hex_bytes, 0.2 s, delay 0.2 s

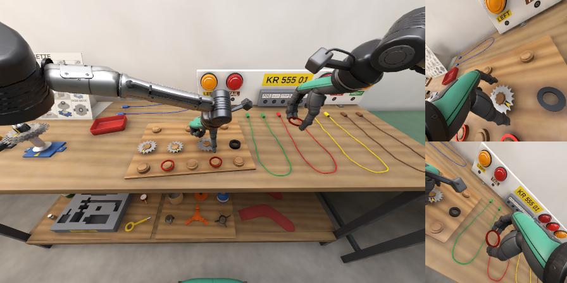R 240 221 339, 0 100 0, -9 0 100, 37, tips 15 19 125, 24 71 126, 6 71 126, -10 41 58, -22 41 52. L -22 355 403, -1 100 2, 49 3 -87, 91, tips 15 7 124, 24 -97 127, 6 -101 125, -10 -40 66, -22 -39 59. Base. Head 0 33. Camera 1275, 0 67 74, 100 0 0

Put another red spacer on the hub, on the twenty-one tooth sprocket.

800800800800800800C4A80080080080080080080080080080080080080080080080B7FF81E8008008000C4800800800800800800800800800800800800800800800800800800800800
